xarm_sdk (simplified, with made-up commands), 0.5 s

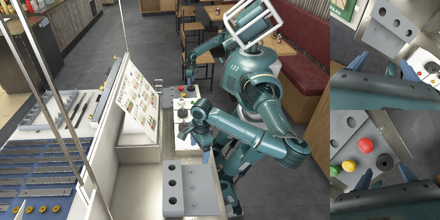R 277 -419 77, 0 0 -100, -42 -91 0, 73. L 323 411 250, 0 1 -100, 35 -94 -1, 90. Base. Camera 418 992 913, 4 -79 -61, -100 0 -6
right.set_servo_cartesian([276.9, -419.2, 77.1, -179.9, 0.1, -25.0])
right.set_gripper_position(568)
left.set_servo_cartesian([323.1, 410.8, 250.5, -179.7, -0.1, 20.3])
left.set_gripper_position(697)
base.move(0.0, 0.0, 0.0)

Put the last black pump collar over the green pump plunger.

right.set_servo_cartesian([277.1, -418.9, 62.9, -180.0, 0.0, -25.1])
left.set_servo_cartesian([322.9, 410.6, 250.5, -179.6, -0.1, 20.4])
